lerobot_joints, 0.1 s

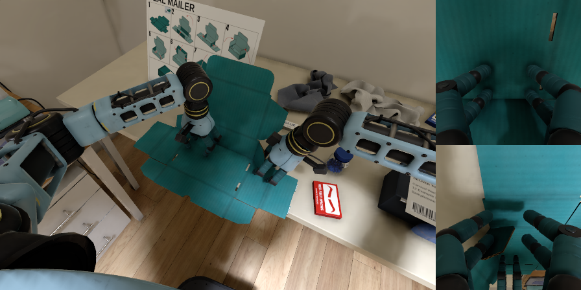R joints 85 29 -96 101 87 -62 -100, 449 10 821, 5 34 -94, -99 14 -1, 37, tips 18 -27 131, 19 26 131, -19 26 131, -19 -28 132. L joints 54 45 -59 100 66 -98 -52, 477 211 798, 0 0 -100, 14 99 0, 43, tips 19 30 131, 19 -29 131, -19 -29 131, -19 30 131. Torso joints 611. Base. Head 20 52. Camera 121 24 1304, 58 21 -79, 34 -94 0
{"right_j1.pos": 84.6, "right_j2.pos": 28.8, "right_j3.pos": -96.3, "right_j4.pos": 101.1, "right_j5.pos": 86.6, "right_j6.pos": -62.3, "right_j7.pos": -100.0, "right_grip.pos": 33, "right_thumb_x.pos": 18.3, "right_thumb_y.pos": -26.5, "right_thumb_z.pos": 130.9, "right_index_x.pos": 18.6, "right_index_y.pos": 26.4, "right_index_z.pos": 131.2, "right_middle_x.pos": -18.6, "right_middle_y.pos": 26.2, "right_middle_z.pos": 131.3, "right_ring_x.pos": -18.6, "right_ring_y.pos": -28.2, "right_ring_z.pos": 131.5, "left_j1.pos": 53.9, "left_j2.pos": 45.1, "left_j3.pos": -58.6, "left_j4.pos": 100.1, "left_j5.pos": 66.3, "left_j6.pos": -97.9, "left_j7.pos": -51.7, "left_grip.pos": 38, "left_thumb_x.pos": 18.8, "left_thumb_y.pos": 29.7, "left_thumb_z.pos": 131.3, "left_index_x.pos": 18.6, "left_index_y.pos": -29.4, "left_index_z.pos": 131.2, "left_middle_x.pos": -18.6, "left_middle_y.pos": -29.4, "left_middle_z.pos": 131.1, "left_ring_x.pos": -18.6, "left_ring_y.pos": 30.1, "left_ring_z.pos": 131.3, "t1.pos": 610.7, "forward.pos": 0.0, "left.pos": 0.0, "turn_left.pos": 0.0, "pan.pos": 20.1, "tilt.pos": 52.0}

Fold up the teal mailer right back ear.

{"right_j1.pos": 84.5, "right_j2.pos": 23.2, "right_j3.pos": -95.5, "right_j4.pos": 97.2, "right_j5.pos": 86.7, "right_j6.pos": -63.1, "right_j7.pos": -98.4, "right_grip.pos": 33, "right_thumb_x.pos": 18.5, "right_thumb_y.pos": -27.1, "right_thumb_z.pos": 131.0, "right_index_x.pos": 18.6, "right_index_y.pos": 26.5, "right_index_z.pos": 131.2, "right_middle_x.pos": -18.6, "right_middle_y.pos": 26.2, "right_middle_z.pos": 131.2, "right_ring_x.pos": -18.6, "right_ring_y.pos": -25.9, "right_ring_z.pos": 131.2, "left_j1.pos": 53.1, "left_j2.pos": 45.0, "left_j3.pos": -59.2, "left_j4.pos": 99.5, "left_j5.pos": 65.3, "left_j6.pos": -96.8, "left_j7.pos": -51.8, "left_grip.pos": 44, "left_thumb_x.pos": 18.8, "left_thumb_y.pos": 32.0, "left_thumb_z.pos": 131.8, "left_index_x.pos": 18.6, "left_index_y.pos": -32.5, "left_index_z.pos": 132.7, "left_middle_x.pos": -18.6, "left_middle_y.pos": -31.9, "left_middle_z.pos": 131.7, "left_ring_x.pos": -18.6, "left_ring_y.pos": 28.4, "left_ring_z.pos": 131.9, "t1.pos": 609.8, "forward.pos": 0.1, "left.pos": 0.0, "turn_left.pos": 0.0, "pan.pos": 20.1, "tilt.pos": 52.0}
